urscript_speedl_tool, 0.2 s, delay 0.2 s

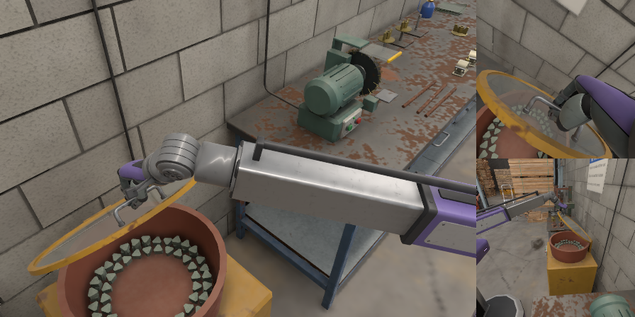R -229 609 542, -18 98 -5, -71 -10 70, 0, tips 15 42 121, 20 54 121, 6 50 122, -12 52 119, -27 61 107. Camera 933, 0 66 75, 100 0 0

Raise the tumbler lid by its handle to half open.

speedl(in_tool([0.003, 0.007, -0.005, 0.05, -0.01, 0.02]), a=5)
rq_move(255)
set_thumb([0.000, 0.000, 0.000])
set_index([0.000, 0.000, 0.000])
set_middle([0.000, 0.000, 0.000])
set_ring([0.000, 0.000, 0.000])
set_little([0.000, 0.000, 0.000])
